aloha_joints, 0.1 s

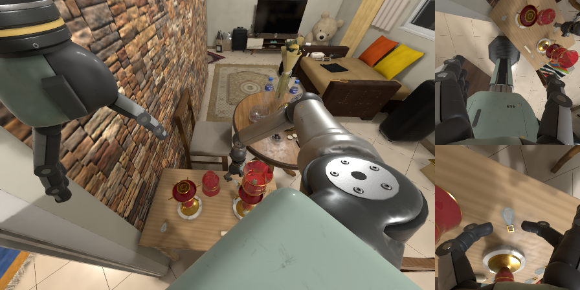R joints 73 58 -124 85 -42 -6 -135, 425 -437 46, -1 -2 -100, -29 -96 2, 42, tips 0 -31 129, 23 102 129, 0 28 130, -23 100 131. L joints 152 10 -97 106 -73 60 -79, 336 -28 671, 0 0 -100, 0 -100 0, 126, tips 0 76 145, 23 -74 147, 0 -74 147, -23 -74 147. Torso joints 856. Base. Camera 116 -52 862, 52 -42 -74, -63 -78 0
[2.660, 0.182, -1.693, 1.854, -1.277, 1.046, -1.371, 1.00, 0.000, 0.076, 0.145, 0.023, -0.074, 0.147, 0.000, -0.074, 0.147, -0.023, -0.074, 0.147, 1.272, 1.005, -2.171, 1.492, -0.726, -0.112, -2.350, 0.33, 0.000, -0.031, 0.129, 0.023, 0.102, 0.129, 0.000, 0.028, 0.130, -0.023, 0.100, 0.131, 0.856, 0.000, 0.000, 0.000]

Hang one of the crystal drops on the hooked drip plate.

[2.660, 0.181, -1.692, 1.854, -1.277, 1.047, -1.370, 1.00, 0.000, 0.076, 0.145, 0.023, -0.074, 0.147, 0.000, -0.074, 0.147, -0.023, -0.074, 0.147, 1.250, 0.983, -2.189, 1.462, -0.688, -0.105, -2.428, 0.33, 0.000, -0.030, 0.129, 0.023, 0.103, 0.130, 0.000, 0.030, 0.130, -0.023, 0.103, 0.129, 0.856, 0.000, 0.000, 0.000]
